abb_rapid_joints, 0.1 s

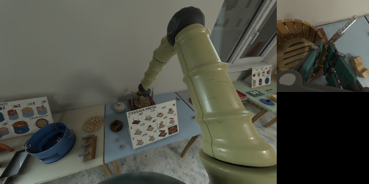R joints 129 1 10 102 76 31 128, 870 -220 183, 55 -34 -77, -49 -87 4, 13. Torso joints 656. Base. Camera 137 -12 779, 79 -11 -60, -14 -99 0
MoveAbsJ [129.1,1.1,9.9,102.0,75.6,30.9,128.1], vmax, fine, tool0;
g_MoveTo 13.4;
Set_torso [656.3];
Set_base [0.0,0.0,0.0];

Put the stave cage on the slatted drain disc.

MoveAbsJ [129.0,1.4,10.0,101.9,74.8,30.6,128.4], vmax, fine, tool0;
g_MoveTo 0.0;
Set_base [0.1,0.0,0.0];
